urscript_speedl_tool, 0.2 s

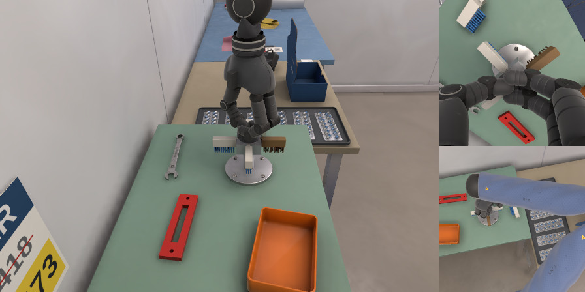R 43 382 559, 0 100 -1, 66 0 -75, 0, tips 0 -9 157, 15 -2 155, -15 -2 155. Base. Camera 1360, -3 59 80, 100 5 0

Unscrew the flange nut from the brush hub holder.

speedl(in_tool([-0.003, -0.012, -0.004, 0.01, -0.02, -1.78]), a=5)
rq_move(255)
set_thumb([0.000, 0.005, -0.001])
set_index([0.000, -0.009, -0.005])
set_middle([0.000, -0.002, 0.006])
set_base([0.000, 0.000, 0.00])
